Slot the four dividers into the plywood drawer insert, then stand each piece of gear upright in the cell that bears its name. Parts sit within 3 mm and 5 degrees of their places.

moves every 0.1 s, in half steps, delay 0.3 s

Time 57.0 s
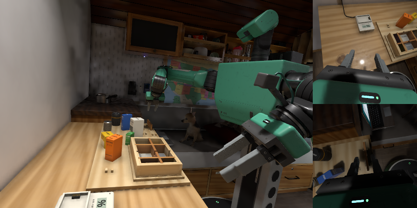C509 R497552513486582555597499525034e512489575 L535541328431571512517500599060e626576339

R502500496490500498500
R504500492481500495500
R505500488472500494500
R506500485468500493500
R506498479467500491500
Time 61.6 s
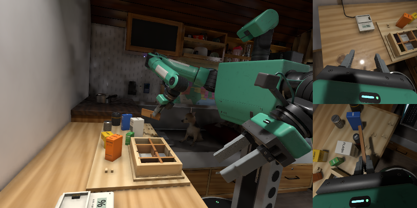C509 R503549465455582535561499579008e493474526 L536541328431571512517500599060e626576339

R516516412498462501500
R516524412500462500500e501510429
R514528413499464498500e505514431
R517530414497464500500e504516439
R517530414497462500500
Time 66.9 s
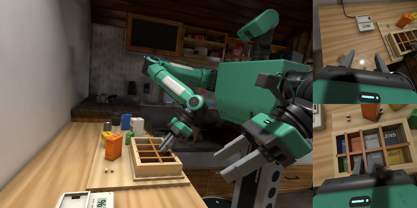C509 R512568404445583487475499597015e494485482 L536541328431571512517499599060e626576339

R416464543500486503500
R418464542498486501540e497478593
R417464540497484503540
R417468540498484504540
R416474543500486503540
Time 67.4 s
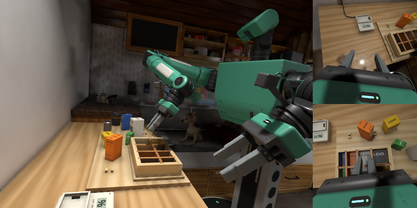C509 R497552412446582481467499594015e491475502 L536541328431571512517499599060e626576339

R413482543500486503527e508500576
R413490543497486503500
R415500541497486503500
R418510542500486503500
R436524532500488503500e504520533
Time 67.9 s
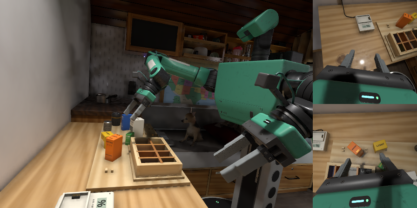C509 R473545423448581473453499588085e493473526 L536541328431571512517500599060e626576339

R467542517498494501500e498522510
R491540505
R501520502
hold
hold
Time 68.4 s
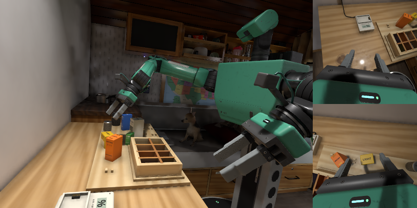C509 R454550432450580466444500583085e494478538 L536541328431571512517500599060e626576339

hold
hold
hold
R502496499
hold
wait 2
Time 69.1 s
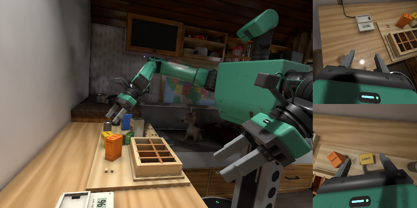C509 R454553432450579466444500583085e494480538 L536541328431571512517500599060e626576339

R499522498
R495548497500498500500
R491566495e489534478
R491568495e490534475
R493556495
R496540498
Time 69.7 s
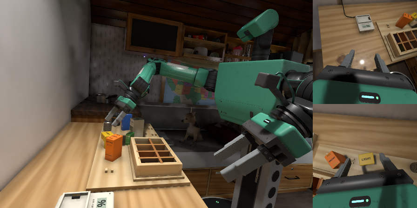C509 R454558431450580466443500582085e493483537 L536541328431571512517500599060e626576339

R500520500
hold
hold
R503498500500500500462
hold
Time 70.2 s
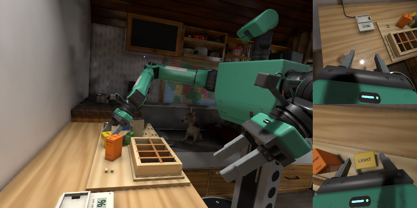C509 R452572430450579465443500582085e491490533 L536541328431571512517500599060e626576339

hold
hold
hold
hold
R506472501500502500500
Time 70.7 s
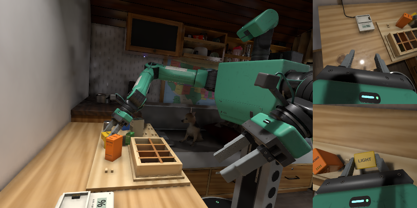C509 R452572430450579465443500582058e491490533 L536541328431571512517500599060e626576339

R516446500e504470505
R538432499501506502500e504462499
R564432499500512500500e504466499
R578442498500514500500e502474493
R586456497500514500500e500476484
R593476496500516500500e496486470
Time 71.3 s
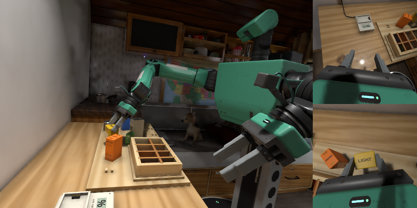C509 R458561430449579468446500584058e492484534 L536541328431571512517500599060e626576339

R596490496500518500500e493494459
R597500498500518500500e492498450
R597504498500518500500e491500442
R597506498500516500500e492506434
R594508498500516500500e494508427
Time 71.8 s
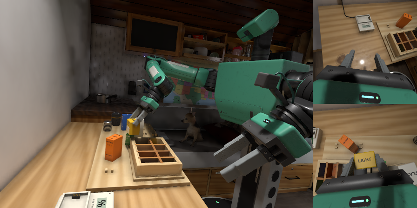C509 R482553429444579476460500592058e492479529 L536541328431571512517500599060e626576339

R576514497500514500500e495514434
R554520500500510500500e498518447
R527514501
R510504502
hold
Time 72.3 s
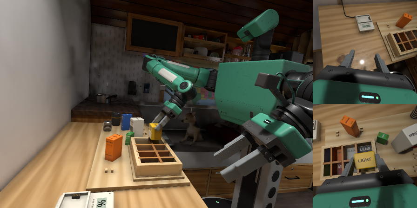C509 R505556428441579484473500596058e490480511 L536541328431571512517500599060e626576339

hold
R501498502
hold
R501512502
R500536503
R500550503
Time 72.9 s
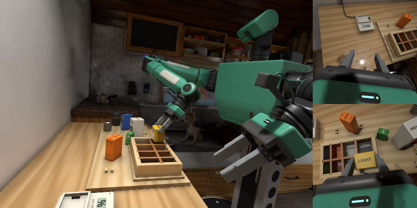C509 R507557428441579485474500597058e490482508 L536541328431571512517500599060e626576339

R500548503
R501534502e498518491
hold
hold
hold
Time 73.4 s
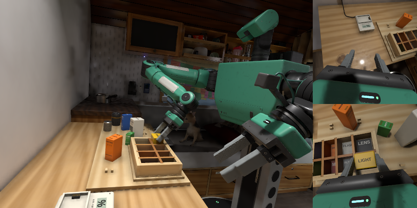C509 R507568428441579485474500597058e489489506 L536541328431571512517500599060e626576339

hold
R503502503500500497510
R503502503500500497506
R503502503500500500500
hold
R501482502
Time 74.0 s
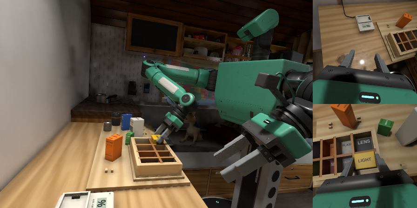C509 R507569428441580485475500597068e489489506 L536541328431571512517500599060e627576339

R501452502
R496424508
R488406520500498500500e508436550
R473416543500492500500e511442589
R455444568500488500500e516468627
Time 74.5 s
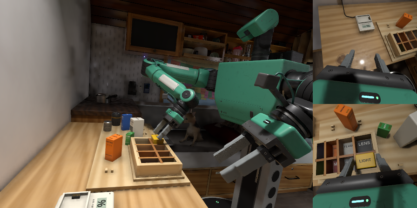C509 R507562428441579485474500597064e489487507 L536541328431571512517499599060e626576339

R444470583499486498500e526492645
R439484589500484500500e536506654
R439492589500484500487e548516650
R440496588500484500500e559520643
R442498590500484500500e568528633
